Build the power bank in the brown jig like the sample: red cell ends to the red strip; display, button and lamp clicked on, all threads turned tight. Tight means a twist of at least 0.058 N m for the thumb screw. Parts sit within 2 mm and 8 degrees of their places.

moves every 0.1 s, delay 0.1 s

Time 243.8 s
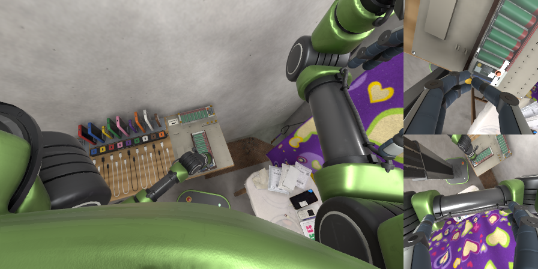C566 R558548284500600500517500599126t500425646i512574647m488574647e564573329 L500724302499600500582501558000t500509645i512491646m488495646e423649235 E510566

hold
hold
hold
hold
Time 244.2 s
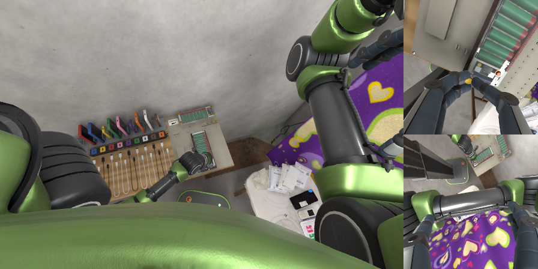C566 R558548284500600500517500599126t500425646i512574647m488574647e564573329 L500724302499600500582501558000t500509645i512491646m488495646e423649235 E510566

hold
hold
hold
hold
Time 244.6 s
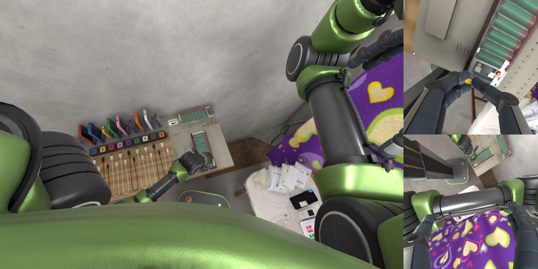C566 R558548284500600500517500599126t500425646i512574647m488574647e564573329 L500724302499600500582501558000t500509645i512491646m488495646e423649235 E510566

hold
hold
hold
hold
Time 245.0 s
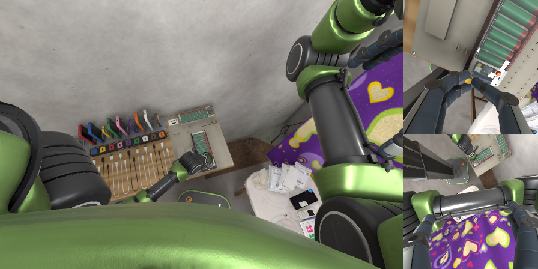C566 R558548284500600500517500599126t500425646i512574647m488574647e564573329 L500724302499600500582501558000t500509645i512491646m488495646e423649235 E510566

hold
Li500509496m500504498
hold
hold
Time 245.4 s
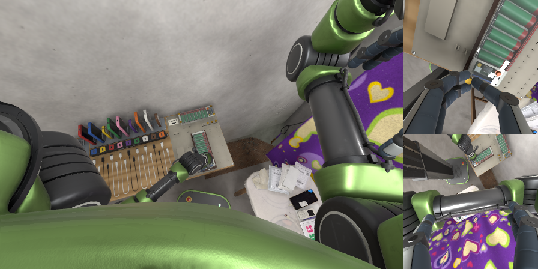C566 R558548284500600500517500599126t500425646i512574647m488574647e564573329 L500724302499600500582501558000t500510645i512491646m488495645e423649235 E510566

hold
hold
hold
hold
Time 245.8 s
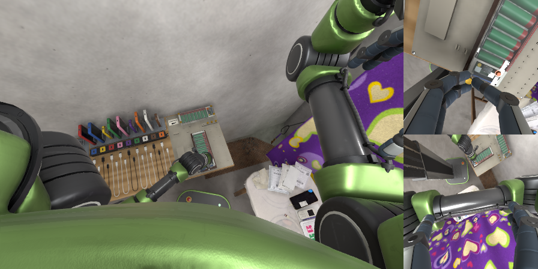C566 R558548284500600500517500599126t500425646i512574647m488574647e564573329 L500724302499600500582501558000t500510645i512491646m488495645e423649235 E510566

hold
hold
hold
hold
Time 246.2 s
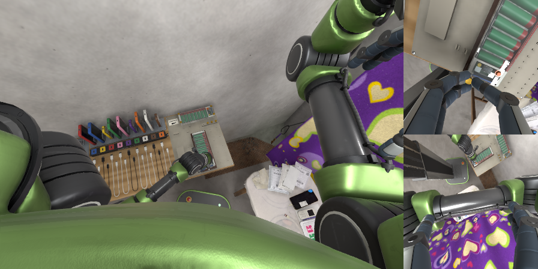C566 R558548284500600500517500599126t500425646i512574647m488574647e564573329 L500724302499600500582501558000t500510645i512491646m488495645e423649235 E510566

hold
hold
hold
hold
